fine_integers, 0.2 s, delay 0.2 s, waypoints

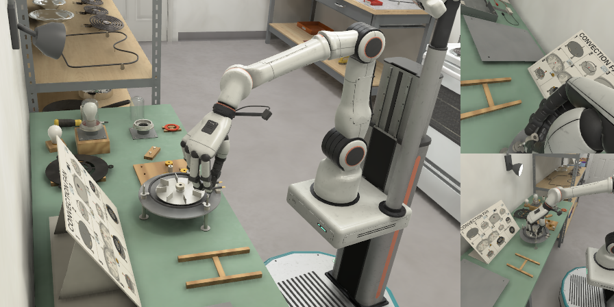R 581 47 154, -1 -1 -100, 89 45 -1, 5, tips 22 51 176, 34 77 178, 9 77 178, -14 61 79, -31 60 72. Base. Camera 1146 1112 919, -44 -76 -48, -88 47 8
58093,4746,15419,-16455,-26710,177,481,2160,5111,17592,3375,7719,17782,896,7726,17771,-1434,6091,7931,-3141,5958,7230,0,0,0

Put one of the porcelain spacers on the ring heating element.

58043,4714,15291,-16484,-26756,-9,0,2099,6020,17352,3294,7403,17658,844,7247,17581,-1452,6126,7874,-3033,5856,7300,-12,10,0
